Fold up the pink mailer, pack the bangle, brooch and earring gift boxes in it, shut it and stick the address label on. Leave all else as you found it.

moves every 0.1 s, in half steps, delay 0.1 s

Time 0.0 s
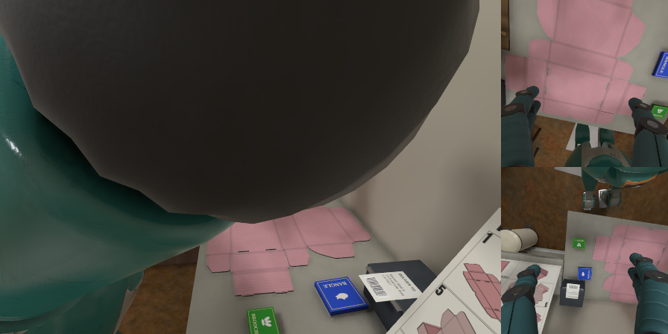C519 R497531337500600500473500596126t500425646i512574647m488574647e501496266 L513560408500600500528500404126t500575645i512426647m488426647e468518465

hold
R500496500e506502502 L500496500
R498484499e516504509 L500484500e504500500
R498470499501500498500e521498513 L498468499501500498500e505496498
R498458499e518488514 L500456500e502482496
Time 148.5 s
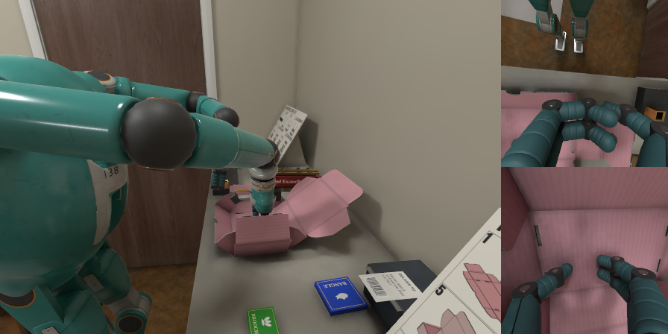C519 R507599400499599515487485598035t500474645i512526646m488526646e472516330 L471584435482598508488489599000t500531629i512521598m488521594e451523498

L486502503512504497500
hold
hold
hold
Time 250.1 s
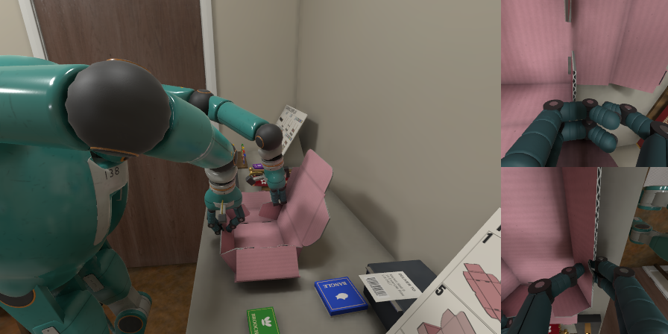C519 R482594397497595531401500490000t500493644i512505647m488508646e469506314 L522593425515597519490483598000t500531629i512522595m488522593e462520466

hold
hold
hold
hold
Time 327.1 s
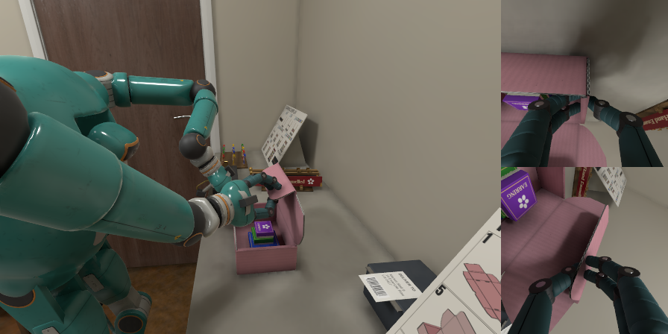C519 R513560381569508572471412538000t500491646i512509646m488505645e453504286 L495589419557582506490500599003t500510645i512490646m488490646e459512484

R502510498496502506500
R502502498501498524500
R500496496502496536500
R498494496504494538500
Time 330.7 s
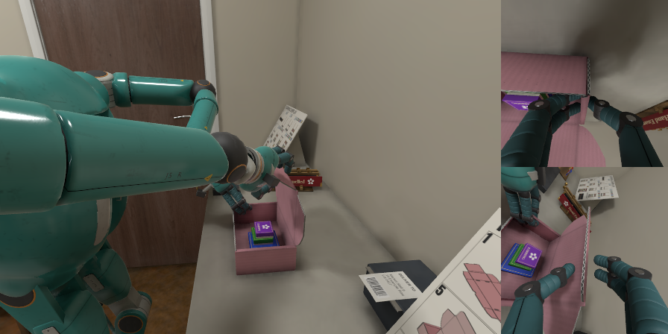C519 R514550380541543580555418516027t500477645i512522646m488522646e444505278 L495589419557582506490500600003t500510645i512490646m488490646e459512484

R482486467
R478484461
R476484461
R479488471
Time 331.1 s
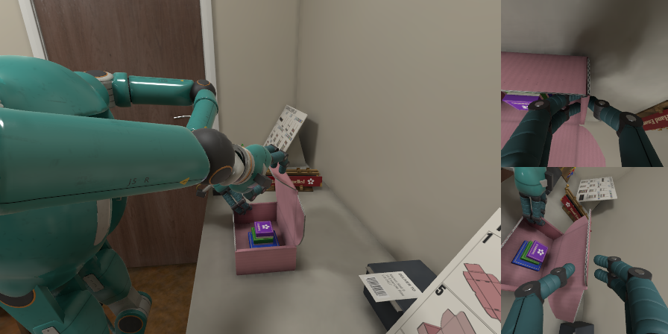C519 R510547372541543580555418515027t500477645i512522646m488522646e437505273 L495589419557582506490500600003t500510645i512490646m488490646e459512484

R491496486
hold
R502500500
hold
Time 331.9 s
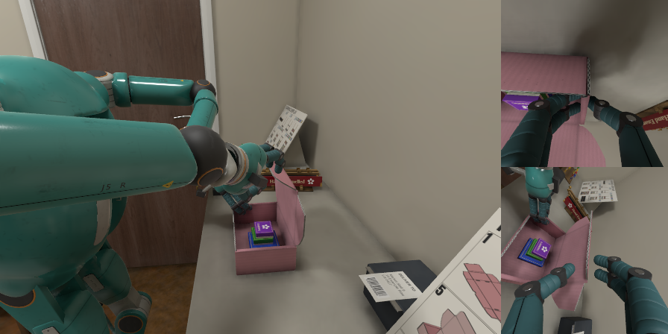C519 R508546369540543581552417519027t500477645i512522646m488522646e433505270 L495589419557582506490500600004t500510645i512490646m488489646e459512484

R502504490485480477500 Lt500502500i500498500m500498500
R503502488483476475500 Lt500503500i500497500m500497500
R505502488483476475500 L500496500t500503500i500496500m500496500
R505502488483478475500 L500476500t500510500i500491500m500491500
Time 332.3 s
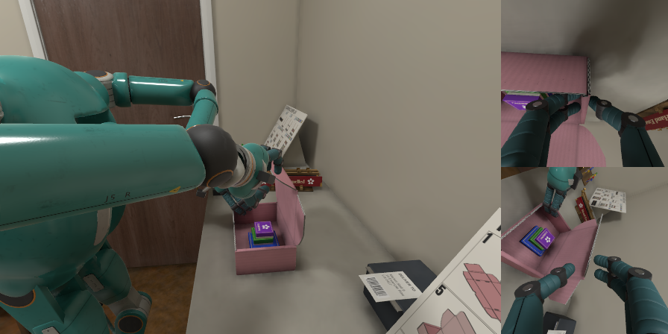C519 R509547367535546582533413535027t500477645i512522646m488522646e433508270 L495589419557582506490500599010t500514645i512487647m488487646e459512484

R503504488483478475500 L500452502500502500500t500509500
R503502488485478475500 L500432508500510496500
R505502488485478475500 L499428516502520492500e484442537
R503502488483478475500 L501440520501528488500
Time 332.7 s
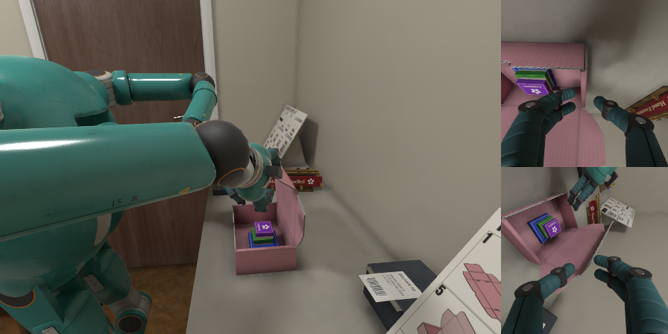C519 R510548364530550581509414549027t500477645i512522646m488522646e433511270 L495578420559581503496500600027t500523645i512479647m488479646e458506487

R503502488483478475500 L501460524501532486500
R503504488483478477500 L501474526501532486500
R505502488483478475500e506496502 L501476526501532484500
R505502488483478475500 L501478526501534484500
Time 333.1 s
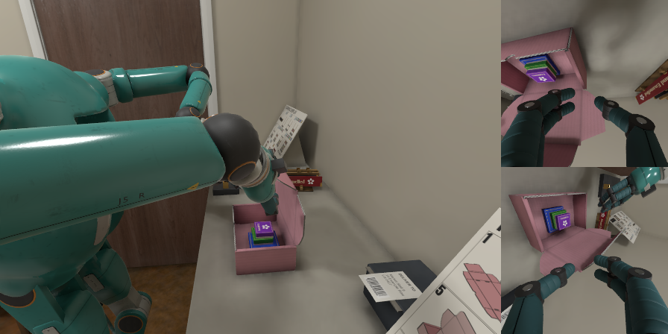C519 R510548361527555579485421559027t500477645i512522646m488522646e434512271 L495569425566574488519499598028t500523645i512478647m488478646e452498499

R505502488483478475500 L501480526501534486500
R503500488485478475500 L501478526501534486500
R503504488483478475500 L501480528501534486500
R503504488483478475500 L501480528501534484500
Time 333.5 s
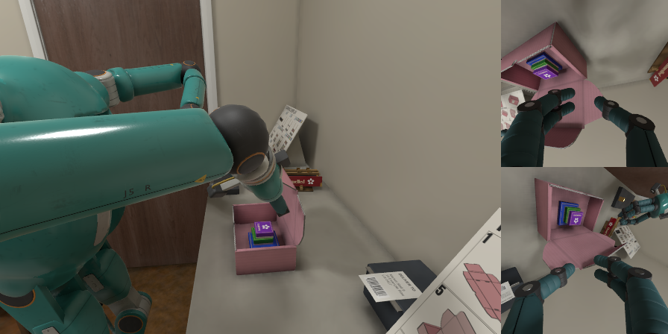C519 R511549358524559577460434564027t500477645i512522646m488522646e435512271 L496564430569566471543494590028t500523645i512478647m488478646e443495512

R504500490485478477500 L503480526501534484500
R505502488485478477500 L505482524501534488500
R505502488483476475500 L509482524500536490500
R504504490483476475500 L515484521502536494500
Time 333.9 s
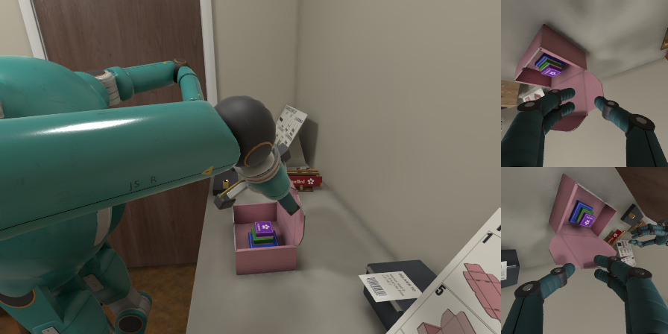C519 R512550356523564573439451562027t500477645i512522646m488522646e436513272 L496560435566559454564488576028t500523645i512478647m488478646e431492522

R504504490485476477500 L521486517504536498500
R507504488485476477500 L527488511506538502500
R509502488485476477500e506494504 L534490508506536506500
R508504490485476477500 L540490504508534510500e548408412
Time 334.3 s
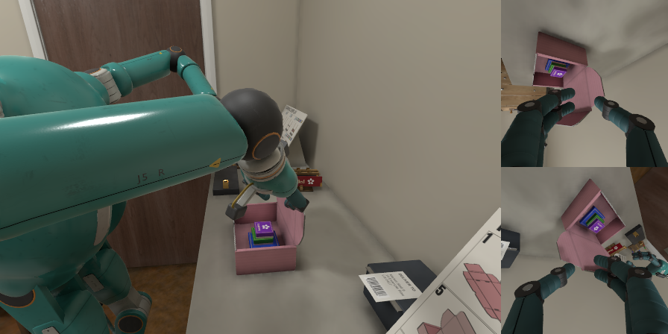C519 R513550354522569570421471553027t500477645i512522646m488522646e437513273 L501557438552560439582485555028t500523645i512478647m488478646e428482521

R508504490487474477500 L544490502511532513500
R508506490487474477500 L542496502513532515500e552456408
R510502490487474477500 L544494500511532517500e548488424
R512504495487472481500 L542496500511532517500e549516440
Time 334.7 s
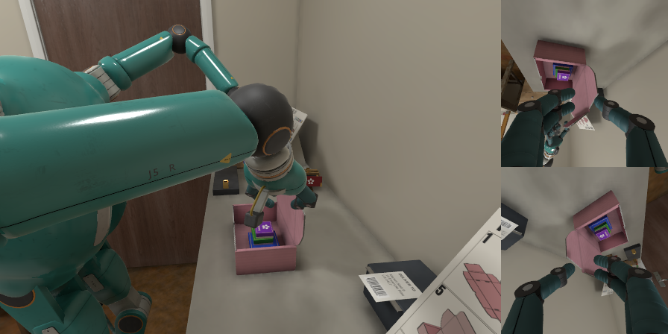C519 R515551351521572566408491539027t500477645i512522646m488522646e439513274 L510555439530569434594490532028t500523645i512478647m488478646e439466502

R518506497489470483500 L542498498511530515500e546532452
R524512499490466490500 L534502500509524512500e540536464
R530506499492466494500 L524496499506516508500e525526475
R534506506496464500500 L510496498504508504500e513514487
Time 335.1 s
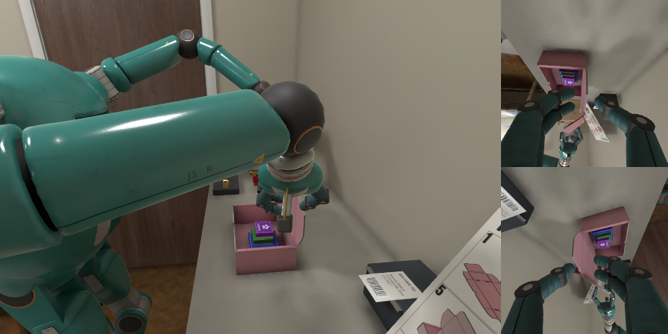C519 R519553350512575565401503515027t500477645i512522646m488522646e444516278 L517555439509576436599499512028t500523645i512478647m488478646e449472491

R536508508498466504500 L502500500
R530508509498472504500
R520508507498480504500
R510502502
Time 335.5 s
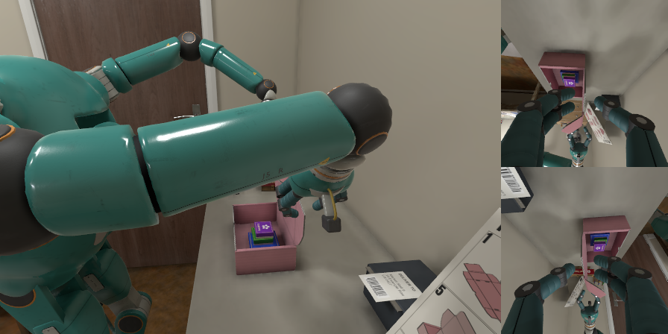C519 R526555352495576565400501492027t500477645i512522646m488522646e456517291 L518554439506577436600500510028t500523645i512478647m488478646e450474489

hold
hold
hold
R500510506 L500510494
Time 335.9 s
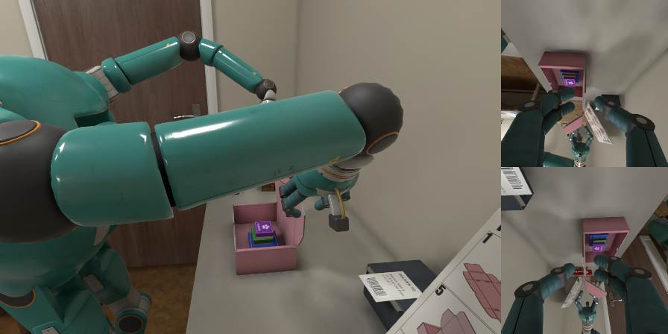C519 R526555352494576564401500490027t500477645i512522646m488522646e458517295 L518554439507577436600500510028t500523645i512478647m488478646e450473489

R499520514 L503518486
R501528520500498500500 L503526478498502500500e510526500
R501532526 L503530474e512534505
R501536528 L505532474500502500500e512534503
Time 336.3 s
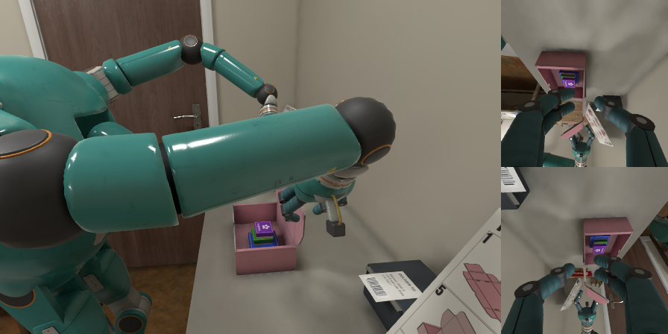C519 R526559355493576564401500489027t500477645i512522646m488522646e459519296 L518559435506576436600500509028t500523645i512478647m488478646e452476488

R499536526 L505530472e512532499
R499528520 L503524476e508526498
R499516514 L501516484
R500508508 L500510494
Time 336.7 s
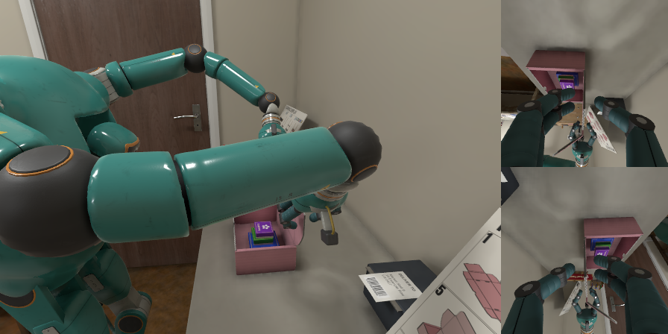C519 R526566360493577564401500489027t500477645i512522646m488522646e460523298 L519564430505577436600500508028t500523645i512478647m488478646e454483488

R500504502498498500500 L500504498
hold
R500500500500500500500
hold
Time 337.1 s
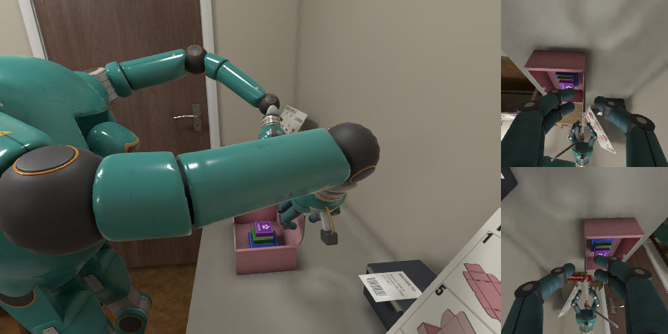C519 R526567361493577563401500488027t500477645i512522646m488522646e460523299 L519565429505577436600500508028t500523645i512478647m488478646e455484488

hold
Rt500504500i500495500m500496500 Lt500496500i500505500m500504500
hold
Rt500504500 Lt500496500i500505500m500504500
Rt500504500i500495500m500496500 Lt500496500i500505500m500504500
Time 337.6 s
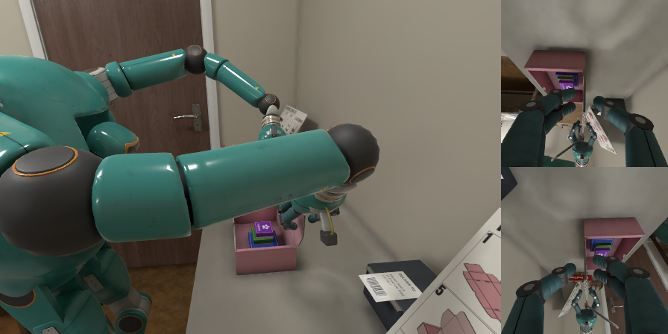C519 R526567361493577564401500489022t500480645i512519646m488520646e460523299 L519565429505577436600500508023t500521645i512481647m488481646e455484488

Rt500504500i500495500m500496500 Lt500496500i500505500m500504500
Rt500504500 Lt500496500i500505500m500504500
Rt500504500i500495500m500496500 Lt500496500i500505500m500504500
Rt500504500i500495500m500496500 Lt500496500i500505500m500504500
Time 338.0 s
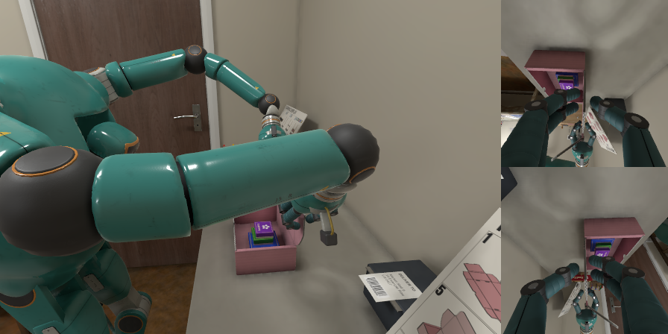C519 R526567361493577564401500489013t500484645i512514646m488516646e460523299 L519565429505577436600500508013t500516645i512486647m488485646e455484488

Rt500504500i500495500 Lt500496500i500505500m500504500
Rt500504500i500495500m500496500 Lt500496500i500505500m500504500
Rt500504500i500495500m500496500 Lt500496500i500506500m500504500
Rt500504501i500495500 Lt500496500m500505500
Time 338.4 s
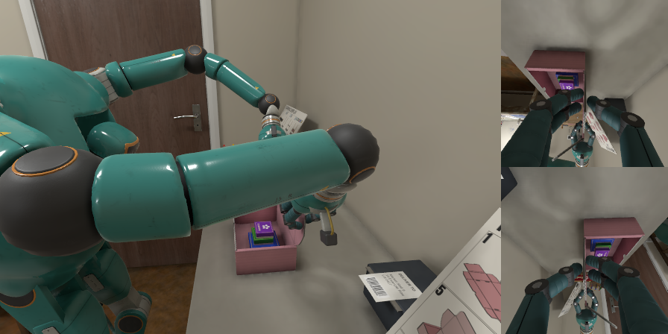C519 R526567361493577564401500489004t500489645i512509647m488512646e460523299 L519565429505577436600500508004t500512645i512491647m488489646e455484488

Rt500499500i500500499m500496500 Lt500501500i500501499m500505500
Ri500500499m500496500 Li500500499m500505500
Rm500496500 Lt500490496i500510496m500506497
Rt500502499i500498499m500501500 Lt500480490i500517493m500511494
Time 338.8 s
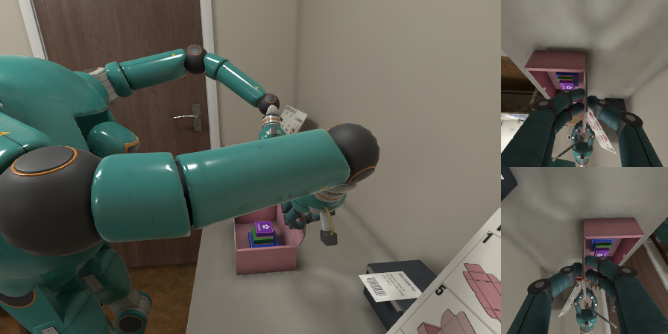C519 R526567361493577564401500489002t500489646i512508647m488508646e460523299 L519565429505577436600500508001t500512646i512493647m488493647e455484488

Rt500512495i500491497m500495497 Lt500473484i500522489m500516490
Rt500521490i500484493m500488494 Lt500475485
Rt500526485i500480490m500482490 Lm500516491
Rt500524486m500482491 Lt500476486
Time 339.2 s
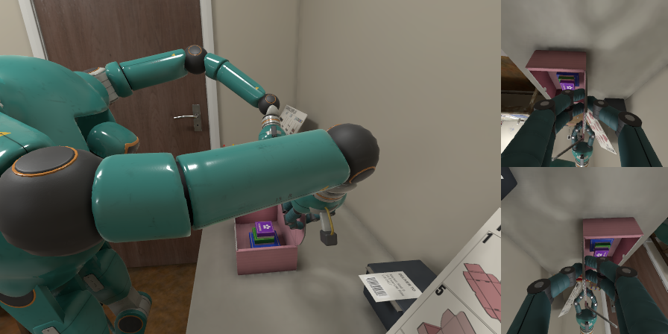C519 R526567361493577564401500489000t500491645i512507646m488507646e460523299 L519565429505577436600500508000t500509645i512495647m488494646e455484488

hold
Rm500482491
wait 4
R498500500500506500500 L498500500500494500500
R494500500500518504500 L494500500500484504500
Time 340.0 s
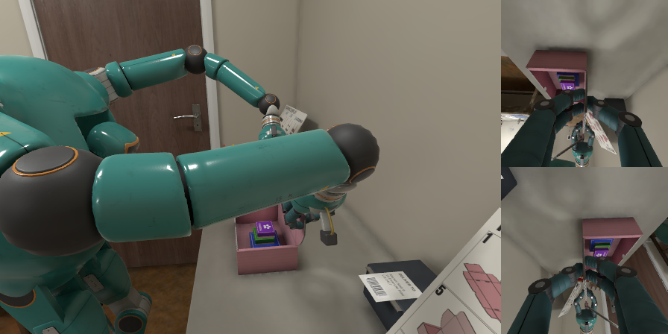C519 R526567361493577564401500489000t500492645i512506646m488507646e460523299 L519565429505577436600500508000t500509645i512495647m488494646e455484488

R490500500498526506500 L488500499500474506500
R486500499498532508500 L486500497500466508500
R484500501500536508500e474490463 L486498495500464508500
R486500503500536508500e476488465 L486500493498464508500
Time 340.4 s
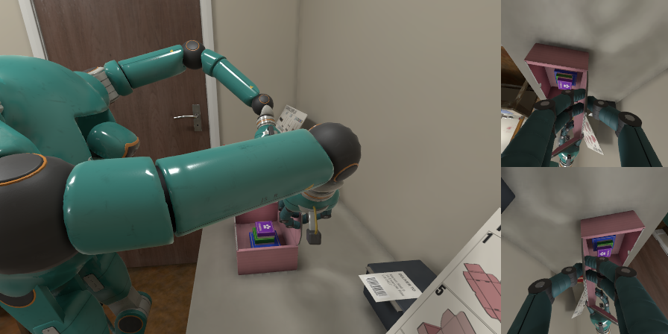C519 R524567361501578563400496507000t500492645i512506646m488507646e456523293 L518565429514577438596504526000t500509645i512495647m488494646e452479490

R486500503502534510500 L486500491498466508500
R486504507502536510500 L486502491498466508500
R486500507502536508500 L488498489498464508500
R486502509502536508500 L489498487496464508500
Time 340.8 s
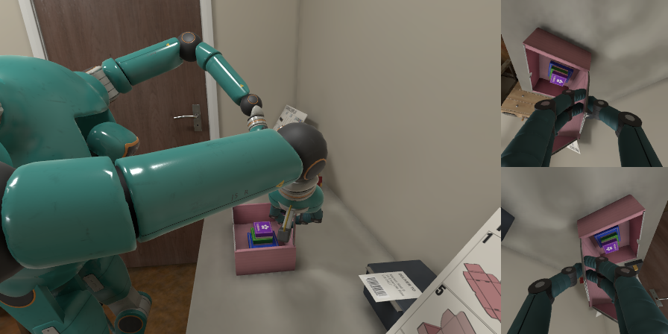C519 R522567361513578561406490533000t500492645i512505646m488507646e451521286 L515565428525577442586510550000t500509645i512496646m488493646e450473490

R487502511504536508500 L489500487496464508500
R487502511504534508500 L491500486494464508500
R489502512504534508500t500522487i500481490m500481490 L491500484494466506500
R489504514506536508500 L491500484494466506500
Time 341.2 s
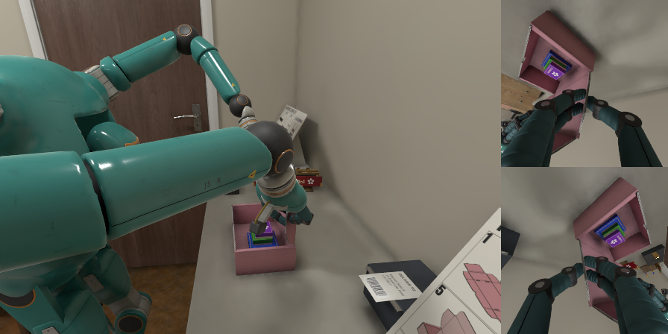C519 R519567363525578558419484556000t500492644i512505646m488507646e447519282 L513565426536577448568517571000t500509645i512496646m488493646e448468487

R491504514506536508500e496486494 L493500484494466506500
R491504514506536508500 L493500482494466506500
R493504514506536506500 L495500482492464506500
R495504514506536506500 L497500482492464504500
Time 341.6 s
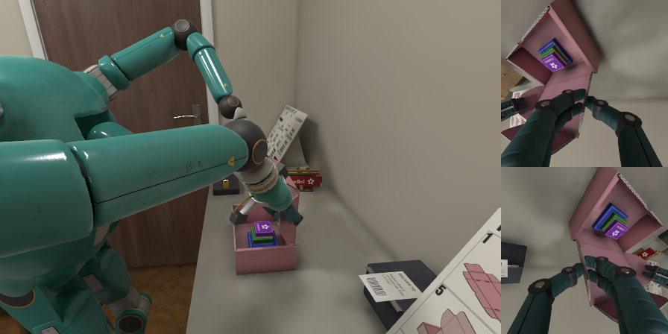C519 R517566365536577553438477575000t500493644i512505646m488507646e445516280 L511565424546577455546522586000t500508644i512496646m488493646e448465484

R495506516508536506500 L497500482492466504500
R495506516508534504500 L499500480490466502500t500477487m500519490
R497506516508536504500 L499500480490466502500
R497506516508536504500t500521489i500480489m500479489 L499500482490466502500
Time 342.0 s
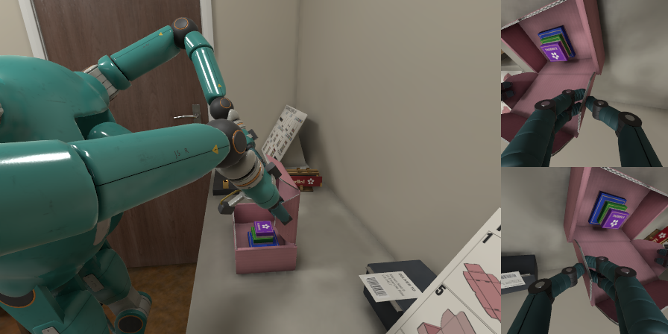C519 R516566368546576546460471587000t500493644i512506646m488508646e446517280 L511565421555575464521529593000t500508644i512496646m488493646e449465481

R497506512506528498500 L497502484494474498500
R494510504502514490500 L492506490498488490500
R486514499501502480500 L484510493501498478500
R480520497501498470500 L476516495502504468500
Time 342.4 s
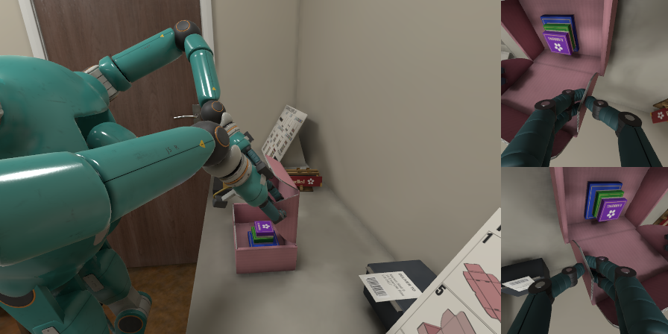C519 R515567370556573540477467592000t500493644i512506646m488508646e446521281 L510566419563573473504532595000t500508644i512496647m488493646e451468480

R478524497504496466500 L476518493502504466500t500478488i500521488
R482524497503498470500 L480518493501504470500
R484524497501498472500 L484518493501504472500e518552497
R486526499501498472500 L484518495503504470500
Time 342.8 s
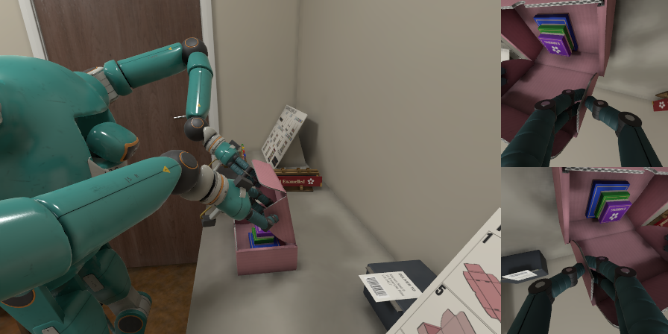C519 R510569369570557542469471591000t500493644i512506646m488508646e438529277 L505568419577558473512528595000t500508644i512496647m488493646e455480485

R486528497501498472500 L484520495503504470500
R488528497501498472500 L484520493503504472500
R488530497501498470500 L484522493503504470500
R488534497502498468500 L484526493504504466500e510586492
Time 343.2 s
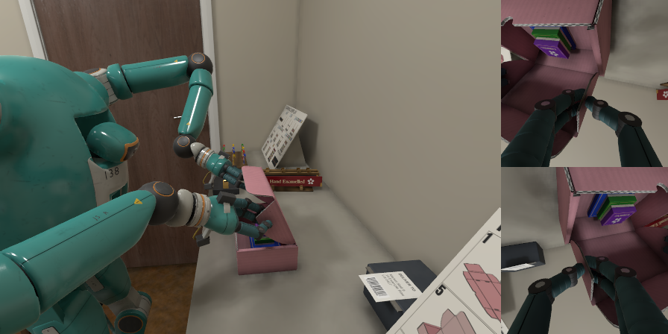C519 R507573369580541545462477590000t500493644i512506646m488508646e429541275 L502572419587541473519522596000t500508644i512496647m488493646e458492483

R488534497500498466500t500520490i500479488m500478488 L484528493504504464500e504594496
R490532500500498468500 L486524495504504468500e500586496
R492530498501498474500 L490522496503504472500e496576504
R494528498501500478500 L492520496503504476500e492570510
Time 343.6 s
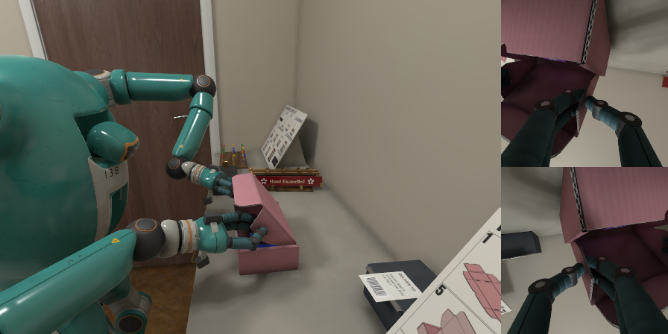C519 R504577368586520546456487589000t500493644i512506646m488508646e415556278 L499577418594520472525513596000t500508644i512496647m488493646e460510481

R498520500499500484500 L496512496501502484500e490548510
R500514500 Le494524506
L500502498
hold
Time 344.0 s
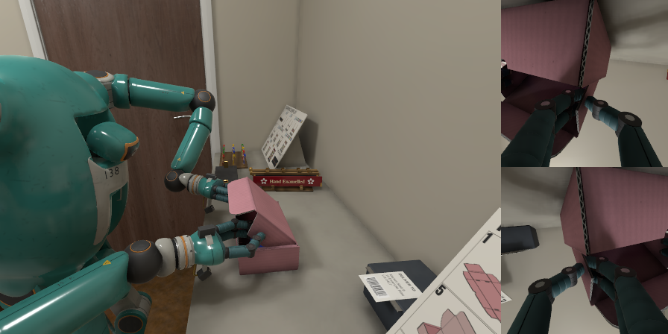C519 R503580368588510547454491588000t500493644i512506646m488507646e407565282 L498579418595509472528509596000t500508644i512495647m488493646e458520483

hold
Lt500489495i500512494m500510495
Lt500501500i500501500m500501500
Lt500502500i500499500m500499500
Lt500502500i500497500m500497500
Lt500503500i500496500m500496500
